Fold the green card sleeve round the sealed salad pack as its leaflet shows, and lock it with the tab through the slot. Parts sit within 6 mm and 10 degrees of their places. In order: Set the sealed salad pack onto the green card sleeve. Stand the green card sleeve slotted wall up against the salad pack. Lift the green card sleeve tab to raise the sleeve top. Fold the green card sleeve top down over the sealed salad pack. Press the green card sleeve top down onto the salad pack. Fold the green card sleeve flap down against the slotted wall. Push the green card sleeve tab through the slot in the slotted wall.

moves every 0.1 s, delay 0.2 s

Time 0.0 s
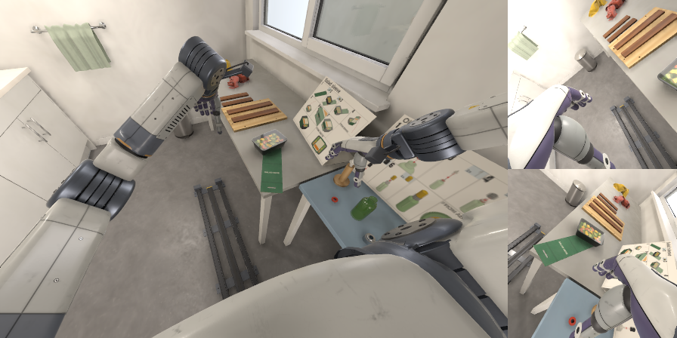C550 R564598327500600500461500592096t515488623i521606624m504606625r487607622l472604602e597486260 L465581366500600500539500408096t515512623i521394624m504394625r487393622l472396602e423570290

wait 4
Re504503498
hold
Re505504497
hold
Re505504498
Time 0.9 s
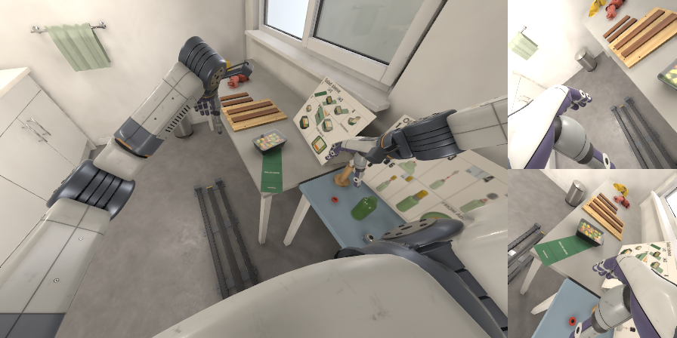C550 R564598327500600500461500592096t515488623i521606624m504606625r487607622l472604602e598487259 L465581366500600500539500408096t515512623i521394624m504394625r487393622l472396602e423570290

hold
Re507505497
hold
Re508507495
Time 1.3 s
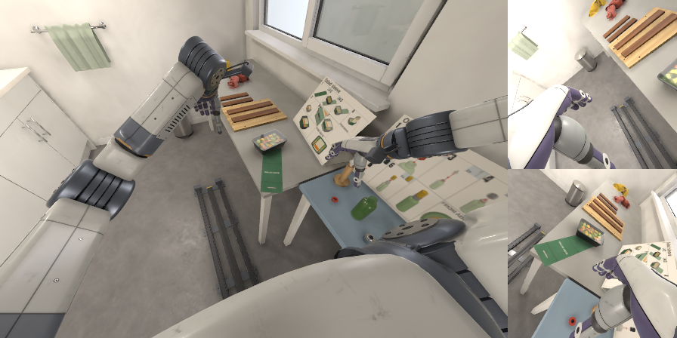C550 R564598327500600500461500592096t515488623i521606624m504606625r487607622l472604602e600488259 L465581366500600500539500408096t515512623i521394624m504394625r487393622l472396602e423570290

Re510509495
Re512511494
Re513512494
Re516516492
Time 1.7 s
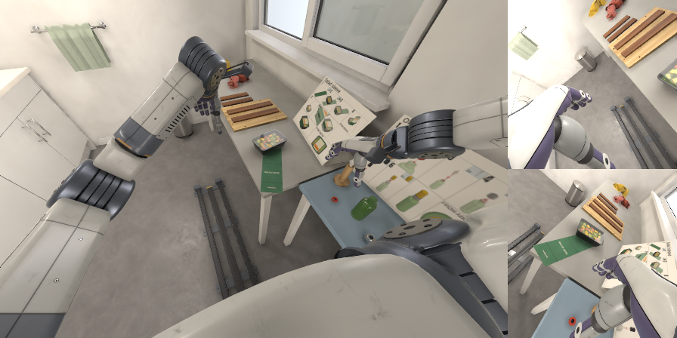C550 R564598327500600500461500592096t515488623i521606624m504606625r487607622l472604602e603491257 L465581366500600500539500408096t515512623i521394624m504394625r487393622l472396602e423570290

Re519520491
Re522524489
Re523528489
Re523531489
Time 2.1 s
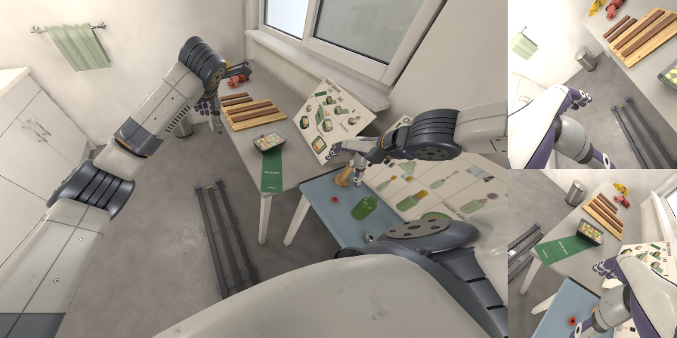C550 R564598327500600500461500592096t515488623i521606624m504606625r487607622l472604602e610497254 L465581366500600500539500408096t515512623i521394624m504394625r487393622l472396602e423570290

Re522533490
Re521534491
Re519535492
Re517535494
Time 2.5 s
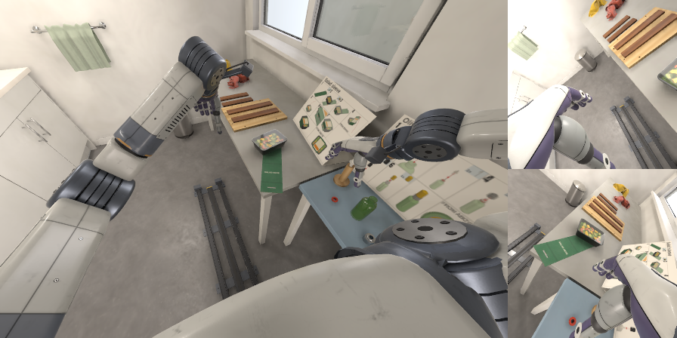C550 R564598327500600500461500592096t515488623i521606624m504606625r487607622l472604602e618509249 L465581366500600500539500408096t515512623i521394624m504394625r487393622l472396602e423570290

Re515535495
R500494500e511527493
R500481500e504514491
R500466500e500502488
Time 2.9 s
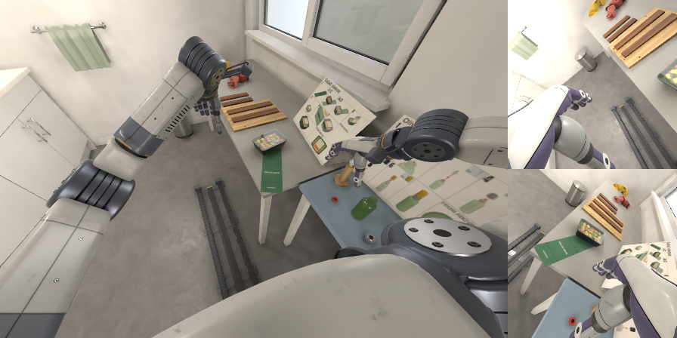C550 R564599327500600500461500592096t515488623i521606624m504606625r487607622l472604602e625523247 L465581366500600500539500408096t515512623i521394624m504394625r487393622l472396602e423570290

R500455500
R500452500
R499458500
R500468500
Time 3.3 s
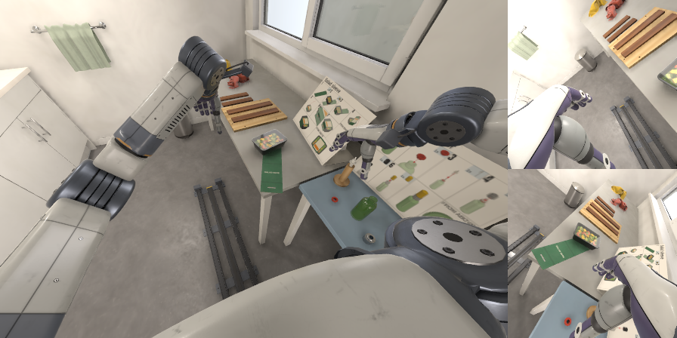C550 R564587327500600500461500592096t515488623i521606624m504606625r487607622l472604602e626526242 L465581366500600500539500408096t515512623i521394624m504394625r487393622l472396602e423570290

R500484500
hold
hold
hold
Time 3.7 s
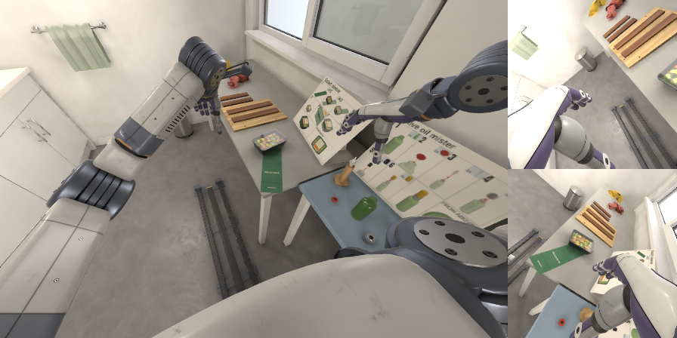C550 R564574327500600500461500592096t515488623i521606624m504606625r487607622l472604602e626526241 L465581366500600500539500408096t515512623i521394624m504394625r487393622l472396602e423570290

hold
B500500499
B502500496
B504500492
R500500501 B506500488
B508500483
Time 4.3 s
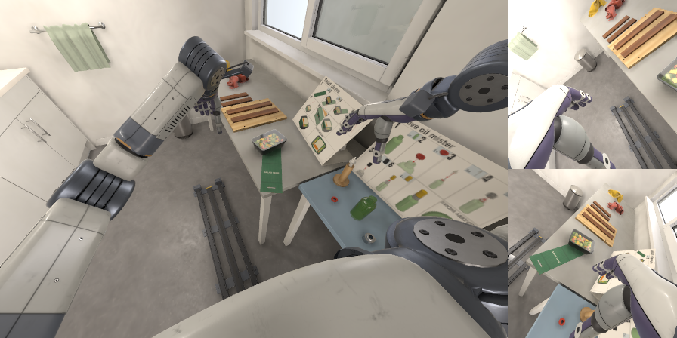C550 R564574327500600500461500592096t515488623i521606624m504606625r487607622l472604602e626526241 L465581366500600500539500408096t515512623i521394624m504394625r487393622l472396602e423570290

B510500478
B513501473
B515501469
B518501465
